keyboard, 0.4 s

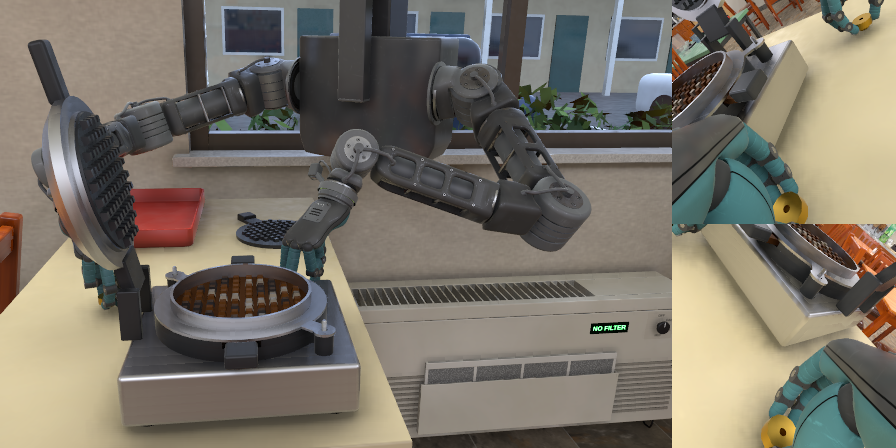R -348 389 864, 0 100 -1, 62 0 -78, 22, tips 15 28 124, 24 65 125, 6 65 125, -10 43 56. L -42 377 894, 1 100 0, 62 -1 78, 21, tips 14 -29 124, 24 -65 126, 6 -65 126, -10 -43 55. Base. Camera 1261, 1 29 96, 100 -2 0

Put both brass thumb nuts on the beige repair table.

R> a1 f6 x15 L> f14 e1 x15
